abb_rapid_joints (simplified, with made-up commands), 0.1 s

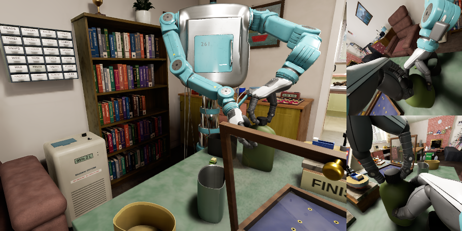R joints 36 -9 -65 45 -31 -38 136, 537 105 95, 35 61 -71, 87 -49 0, 53, tips 16 12 124, 21 80 125, 4 80 125. L joints 65 25 -78 57 101 -53 -60, 542 120 175, 0 1 -100, -22 98 1, 30, tips 15 -24 125, 21 -69 126, 4 -69 126. Torso joints 411. Base. Camera 1166 -112 350, -96 -10 -25, -10 99 -3
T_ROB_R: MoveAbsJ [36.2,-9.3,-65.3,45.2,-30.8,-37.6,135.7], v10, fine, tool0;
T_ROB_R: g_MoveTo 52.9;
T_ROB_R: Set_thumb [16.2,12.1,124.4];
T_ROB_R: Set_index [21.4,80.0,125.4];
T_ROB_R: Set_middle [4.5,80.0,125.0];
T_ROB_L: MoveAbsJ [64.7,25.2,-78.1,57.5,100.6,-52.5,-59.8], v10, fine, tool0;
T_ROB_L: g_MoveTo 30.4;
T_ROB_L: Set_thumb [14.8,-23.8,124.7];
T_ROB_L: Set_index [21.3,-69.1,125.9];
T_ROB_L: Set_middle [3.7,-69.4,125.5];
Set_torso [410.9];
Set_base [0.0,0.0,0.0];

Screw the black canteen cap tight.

T_ROB_R: MoveAbsJ [36.2,-9.2,-65.3,45.2,-30.7,-37.5,135.6], v10, fine, tool0;
T_ROB_R: g_MoveTo 37.6;
T_ROB_R: Set_thumb [18.7,39.1,119.4];
T_ROB_R: Set_index [20.2,63.0,122.4];
T_ROB_R: Set_middle [4.6,71.2,123.1];
T_ROB_L: MoveAbsJ [64.9,30.8,-83.2,71.0,84.4,-40.3,-25.3], v600, fine, tool0;
T_ROB_L: g_MoveTo 41.3;
T_ROB_L: Set_thumb [14.8,-18.7,124.7];
T_ROB_L: Set_index [21.3,-75.7,125.8];
T_ROB_L: Set_middle [3.7,-75.0,125.5];
Set_base [0.0,-0.3,0.0];
